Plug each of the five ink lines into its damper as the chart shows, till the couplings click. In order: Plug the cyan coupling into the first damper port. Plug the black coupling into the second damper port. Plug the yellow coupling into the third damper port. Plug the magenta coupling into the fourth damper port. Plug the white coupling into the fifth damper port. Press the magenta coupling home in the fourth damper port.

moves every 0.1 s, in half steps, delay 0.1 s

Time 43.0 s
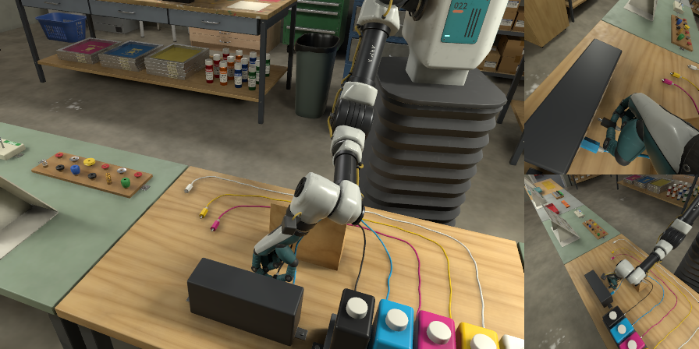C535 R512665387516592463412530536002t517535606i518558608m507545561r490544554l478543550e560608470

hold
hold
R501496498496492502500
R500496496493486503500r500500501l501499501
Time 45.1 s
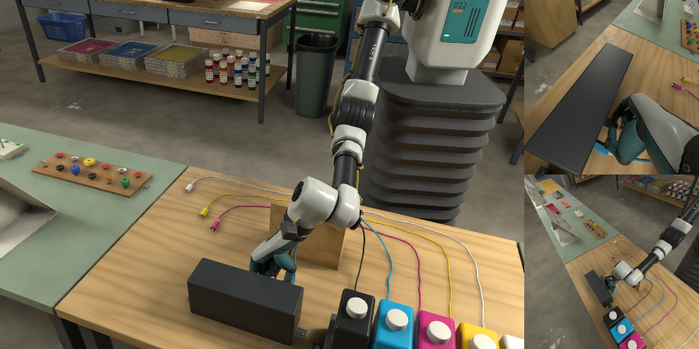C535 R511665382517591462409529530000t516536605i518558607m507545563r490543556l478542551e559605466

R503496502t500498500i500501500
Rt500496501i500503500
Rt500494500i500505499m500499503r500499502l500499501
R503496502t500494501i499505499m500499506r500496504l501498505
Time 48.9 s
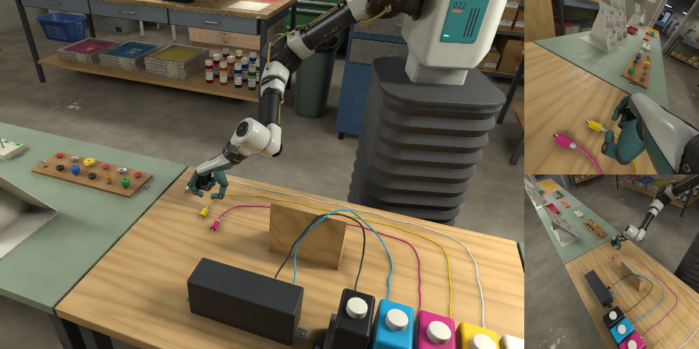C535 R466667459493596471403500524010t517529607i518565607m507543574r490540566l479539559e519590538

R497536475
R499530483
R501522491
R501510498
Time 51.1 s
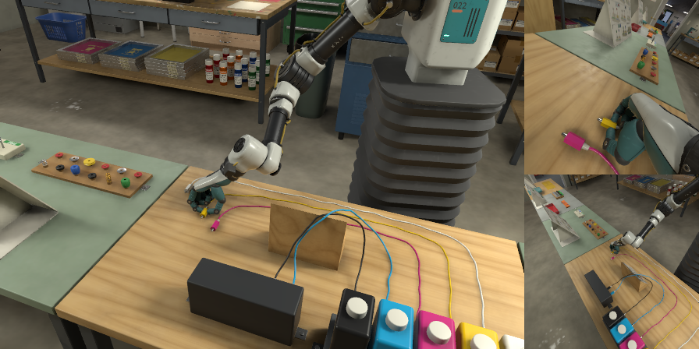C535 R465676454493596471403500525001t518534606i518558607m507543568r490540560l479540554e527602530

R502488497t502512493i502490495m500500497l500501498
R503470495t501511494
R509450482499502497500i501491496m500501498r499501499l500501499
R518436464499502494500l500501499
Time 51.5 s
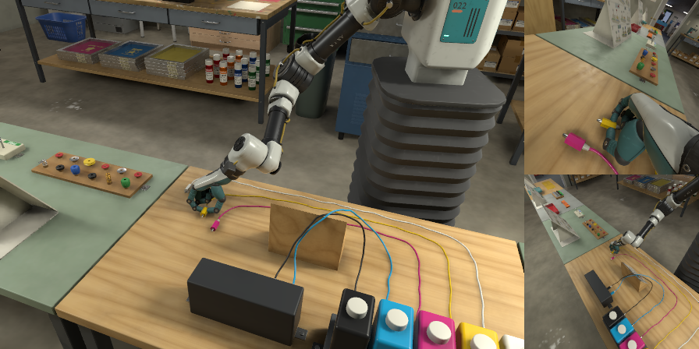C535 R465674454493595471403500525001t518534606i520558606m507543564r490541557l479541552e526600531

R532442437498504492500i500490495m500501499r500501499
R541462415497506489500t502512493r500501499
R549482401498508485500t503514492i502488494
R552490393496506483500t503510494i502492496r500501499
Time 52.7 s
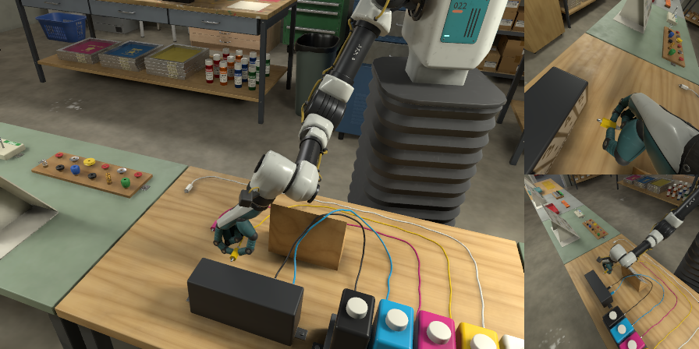C535 R491662401514593465410527536002t518534606i520558606m507545563r490543555l478542551e545609482

R548508457498502499500
R540508473
R527504483
R513500494
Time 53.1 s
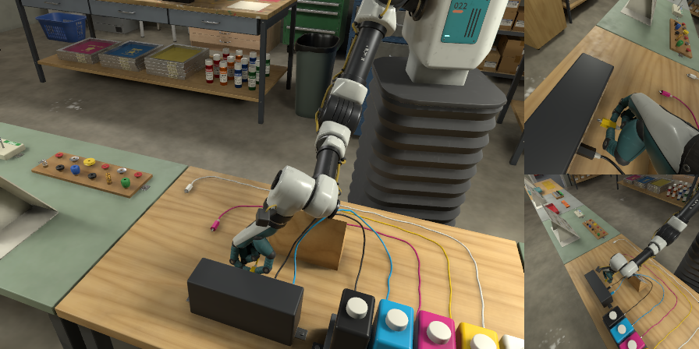C535 R501664391515592464412529537002t518534606i520558606m507545563r490543555l478542551e553607472

R504498500498500499500
hold
hold
hold
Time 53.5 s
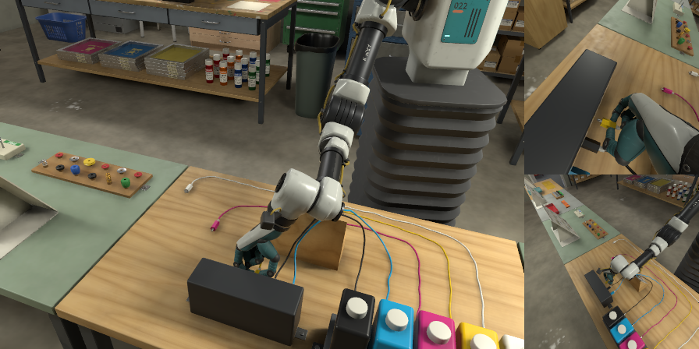C535 R502665390516592463412530537002t518534606i520558606m507545563r490543555l478542551e554607471

Rt502511494i500492497
R502494504
hold
hold
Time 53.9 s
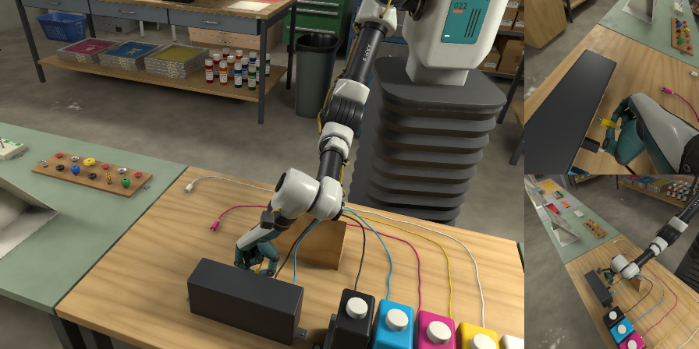C535 R502665390516592463412530537002t518534606i518558607m507545563r490543555l478542551e554607471

hold
R503498499500496500500
R503498495499492502500
R501496491
R501496491
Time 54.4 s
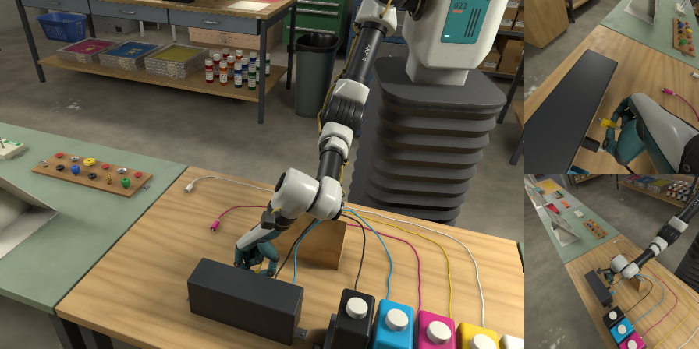C535 R502665390516592464411529534002t518534606i518558607m507545563r490543555l478542551e554607472

R500494488498498499500
R503494488
R501494487t502512494i502490496
R501494484t502514492i502487494
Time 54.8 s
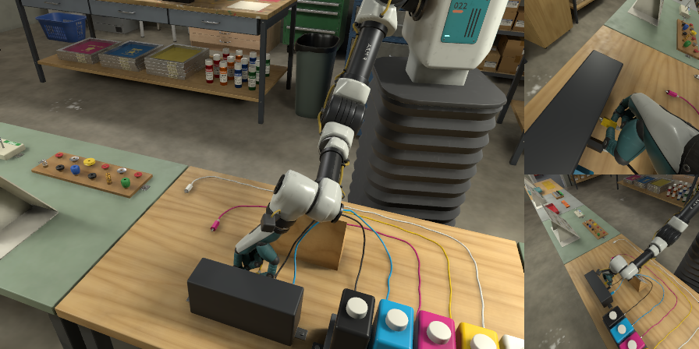C535 R502665388517592464410530533001t519535605i518558607m507545563r490543555l478542551e554606469

R497492482499500502500t503517491i503485493
R496490479t503518489i503483490
R498492477t504520488i504480488
R498492477t505522486i505478486
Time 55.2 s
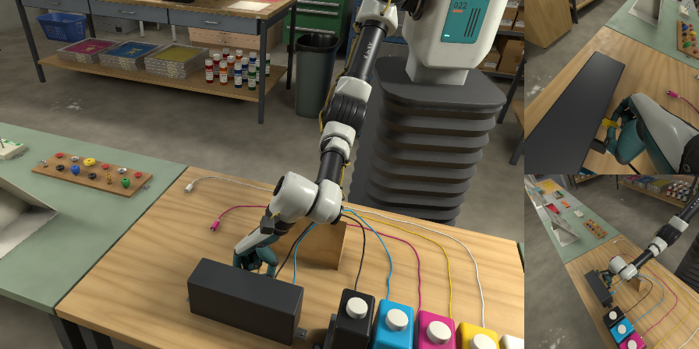C535 R502665386517592464410529533000t517536605i518559608m507545563r490543555l478542551e554604467

Ri505477484
Rt505521487i505477483
hold
hold
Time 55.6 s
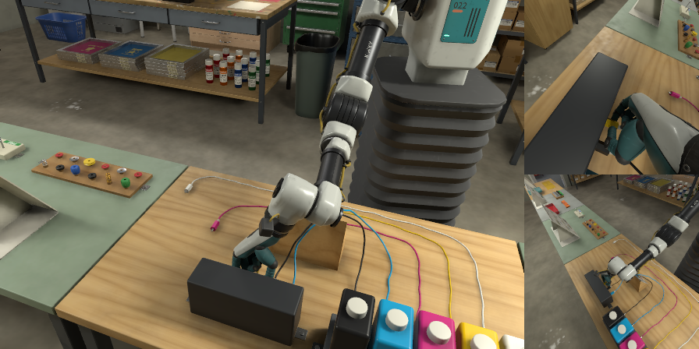C535 R501665385517592464410530533000t517537604i518559608m507545563r490543555l478542551e554603465

R502494497t503516491i504481489
R503496502500500500500t501506497i501493497
R502496504t500499500i500501500
Rt500497500i500503499
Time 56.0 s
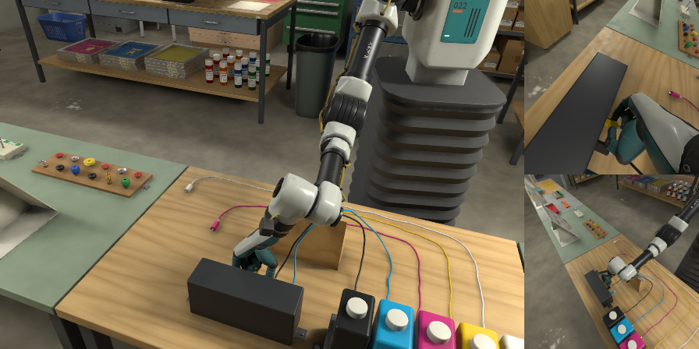C535 R501665385517592463410530533000t516537604i518559608m507545563r490543555l478542551e554604466

Rt500495500i500504499
Rt500496501
Rt500497501
R502486504t500498500
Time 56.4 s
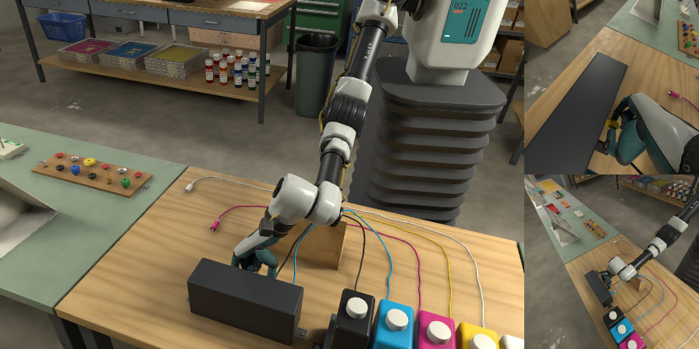C535 R501665385517592464410530533006t516533604i518563607m507545563r490543555l478542551e554604466

R504470505
R489458514501500503500t500500499m500500502r500499501l500499501
R462458531501498506500t500501500i499501500m500499503r500499502
R443472554502498508500t500500501m500499505r500499504l500499504
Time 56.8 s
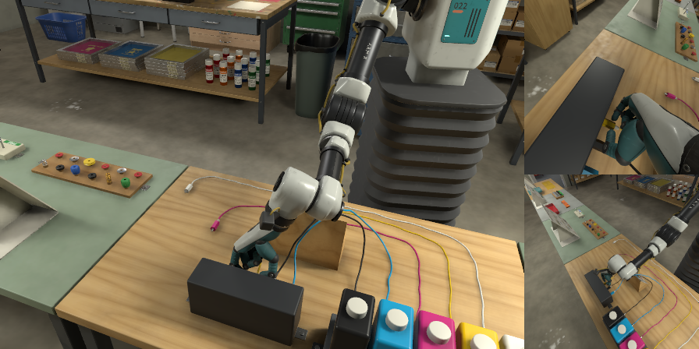C535 R501661386516592464410529533009t516531604i518564608m507545563r490543556l478542551e553605468

R440490578503498511500t501499501m500500506r500499503
R449506598504498512500t501498501m500500506r500499506l501497504
R463512606505498515500m500500505l501499504
R472514610505498515500t500499501m500500504r500499504l501499504
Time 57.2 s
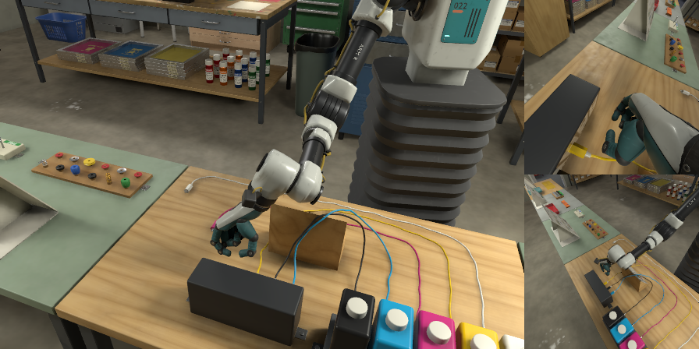C535 R489659401510593466408522533009t517530605i517565608m507544570r490541560l478540555e544608482

R476514612505498515500r500500502
R476512612503496514500r500500502l500500502
R474514611503496514500
R474514606503498514500
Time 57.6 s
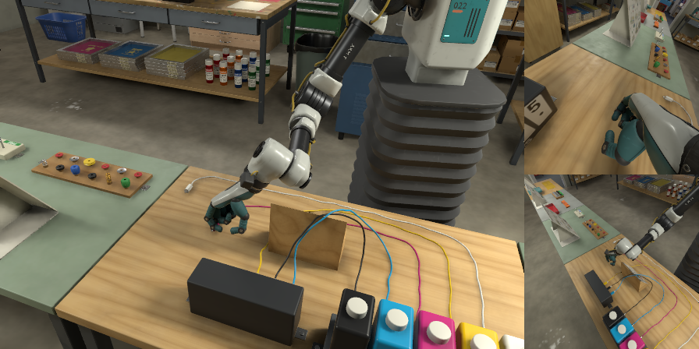C535 R482662423501595469406511531010t517530606i517565608m507544574r490540565l479539559e537611506

R476514596504498512500r500500501
R482510578504498509500
R487506555503500507500
R494502532501500506500
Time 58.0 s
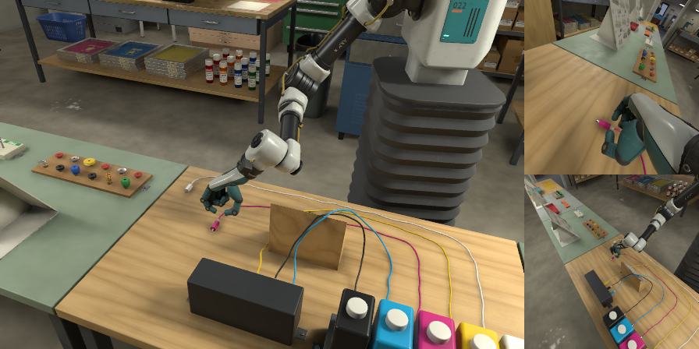C535 R477665443493596471405502530010t517529606i517565608m507544574r490540566l479539560e530605525

R498500511
R501498503
hold
hold
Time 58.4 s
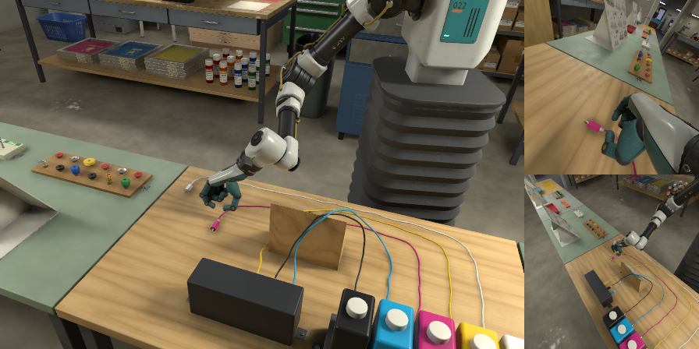C535 R476666447491595471404500530010t517529606i517565608m507544574r490540566l479539560e529603529

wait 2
R502498497
hold
R502498497
hold
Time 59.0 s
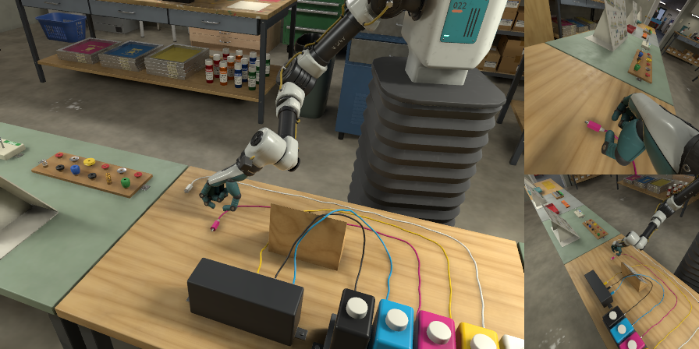C535 R476666447491595472405500530010t517529606i517565608m507544574r490540566l479539560e529603529

hold
R497512489
R495526478
R495536474
R497534475
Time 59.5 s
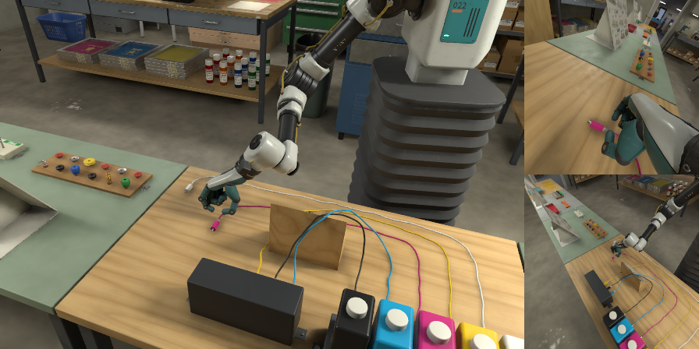C535 R475669445491595472405500530010t517529606i517565608m507544574r490540566l479539560e531606526

R499530483
R501522491
R501510498
hold
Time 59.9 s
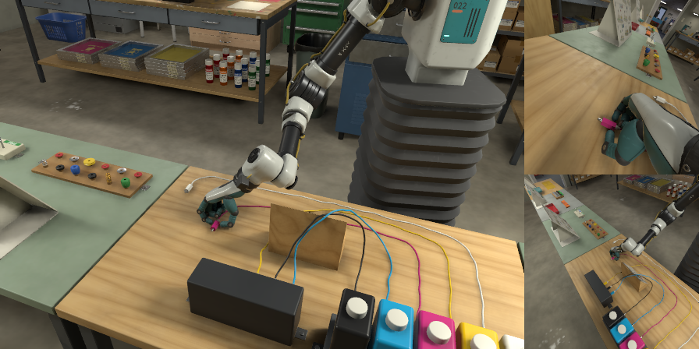C535 R474676442491596472404500530010t517529606i517565608m507544574r490540566l479539560e536610519

R502500501i500499500
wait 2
Rt500505500i501495500
hold
Ri501495500
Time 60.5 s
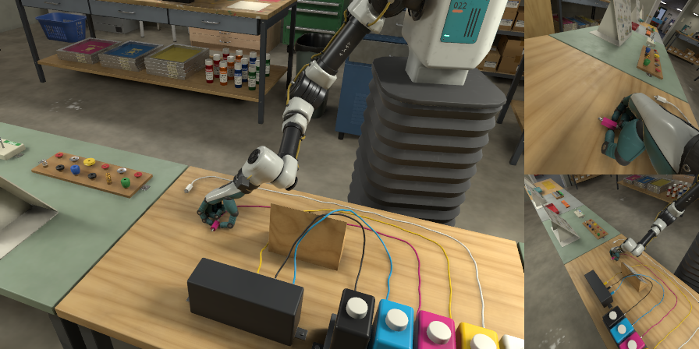C535 R474676442491595472405500530010t518530606i518564607m507544574r490540566l479539560e536610519

Rt500499500i499500500
Rt500507497i501492496m500500499r500500498l500500499
Rt502516491i503484490m500500497r500500497l501500497
Rt503523486i505479485
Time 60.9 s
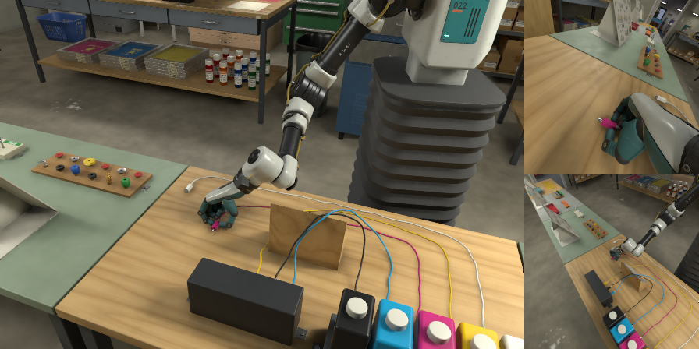C535 R474676442491595472405500530004t518533606i518560607m507544574r490540566l478539560e536610519

Rt503521487i504480487m500500497r500500497l501501497
Rt502519490i503483491m500500497r500500497l501500497
Rt501514493i502486494m500500497l500500498
Rt501510495i502489495m500500497r500500497l500500498
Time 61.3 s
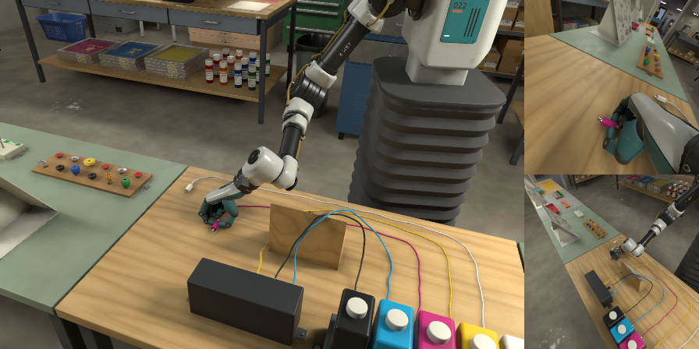C535 R474676442491595472405500530001t518535605i519558606m507544570r491540562l479540556e536610519

Rt502513493i502487493m500500497l500500498
Rt502516491i501485491m500500497r499500497l500501498
Rt503518489i503483490m500500497l500501498
R503490499t503520487i504481488m500500497r500501498
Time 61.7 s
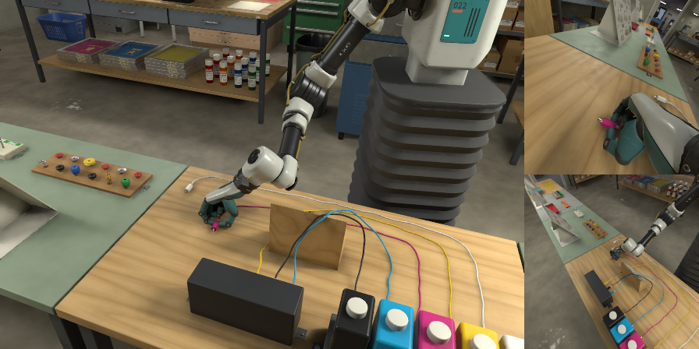C535 R474676442491595472405500530001t518535606i518558607m507544566r490540559l479540553e536610519

R502472497t504523485i505479486m500501498l500501499
R506450483499502497500t503521487i504481488r500501499l500501499
R513436463498502492500t502517490i503484491m500501498r500501498l500501498
R524440438496504488500t502512493i503488494
